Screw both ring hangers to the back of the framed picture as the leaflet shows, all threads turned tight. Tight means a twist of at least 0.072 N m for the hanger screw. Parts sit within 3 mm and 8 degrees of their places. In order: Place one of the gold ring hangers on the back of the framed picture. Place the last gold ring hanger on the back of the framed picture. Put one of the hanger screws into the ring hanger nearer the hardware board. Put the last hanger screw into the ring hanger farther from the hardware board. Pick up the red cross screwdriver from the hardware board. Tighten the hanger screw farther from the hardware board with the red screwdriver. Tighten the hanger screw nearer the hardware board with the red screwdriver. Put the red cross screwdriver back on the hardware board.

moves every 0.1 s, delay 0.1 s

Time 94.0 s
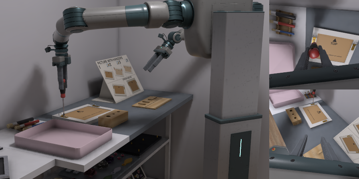C511 R513577786436571470458501591050e634505831 L401592721501600500525500597033e434500647

hold
L500499499
L501495499500501500500
L501493500500493501500
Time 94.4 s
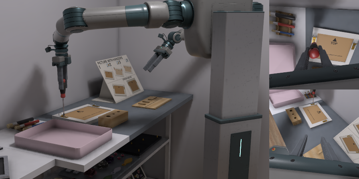C511 R513577786436571470458501591050e634505831 L401592721501600500526500597033e434500647

L501493501500471501500
L502495501500448501500
L502497501500434500500
L501497501500429500500
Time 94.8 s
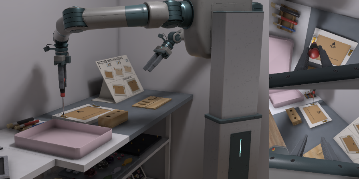C511 R513577787436571470458501591050e634505831 L400591722500600500499500600033e434500646

L500498501500428500500
L500499501500428500500
L500499501500428500500
L500498500500428501500
